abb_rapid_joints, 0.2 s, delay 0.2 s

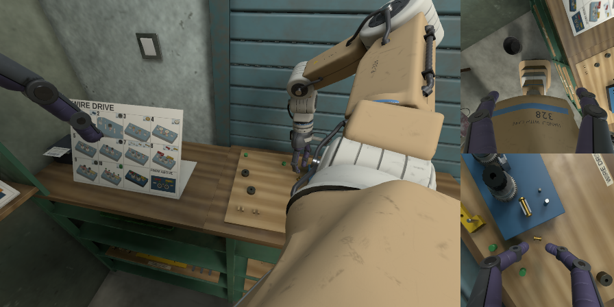R joints -2 117 -38 102 -58 22 15, 145 -612 73, -21 3 -98, 14 99 0, 27, tips 0 -22 146, 0 21 146. L joints 166 -18 -130 64 -2 92 -40, 280 -46 437, 0 0 -100, 0 -100 0, 126, tips 0 75 146, 0 -74 147. Torso joints 515. Base. Head -54 40. Camera 68 -73 543, 44 -62 -65, -81 -58 0
T_ROB_R: MoveAbsJ [-1.9,117.0,-37.8,102.2,-57.9,22.1,14.8], vmax, fine, tool0;
T_ROB_R: g_MoveTo 26.7;
T_ROB_R: Set_thumb [0.0,-22.1,146.0];
T_ROB_R: Set_index [0.0,21.2,146.4];
T_ROB_L: MoveAbsJ [166.0,-18.5,-130.4,63.8,-1.6,92.4,-39.6], vmax, fine, tool0;
T_ROB_L: g_MoveTo 126.1;
T_ROB_L: Set_thumb [0.0,74.6,146.0];
T_ROB_L: Set_index [0.0,-74.0,146.6];
Set_torso [514.6];
Set_base [0.0,0.0,0.0];
Set_head [-54.3,40.1];

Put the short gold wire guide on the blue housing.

T_ROB_R: MoveAbsJ [-1.9,115.1,-37.7,101.0,-57.9,21.4,18.3], vmax, fine, tool0;
T_ROB_R: g_MoveTo 27.3;
T_ROB_R: Set_thumb [0.0,-22.2,146.1];
T_ROB_R: Set_index [0.0,21.4,146.6];
Set_base [0.1,0.0,0.0];
